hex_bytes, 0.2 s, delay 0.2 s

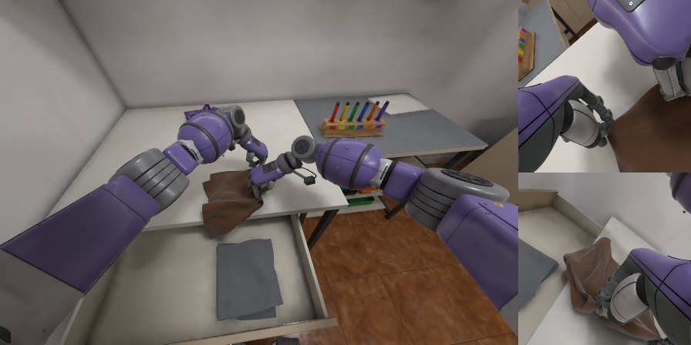R -4 492 333, -19 98 -2, -97 -19 -12, 0, tips 14 39 123, 22 48 125, 3 48 126, -12 47 122. L -22 491 458, -20 98 2, -97 -20 -12, 0, tips 15 -51 120, 25 -55 125, 5 -36 118, -10 -43 55. Base. Head 0 49. Camera 1326, 0 75 66, 100 0 0

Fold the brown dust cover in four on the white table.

8008008007E67FD7FEFFF800800800800800800800800800800800800800800800800800800FFF800800800800800800800800800800800800800800800800800
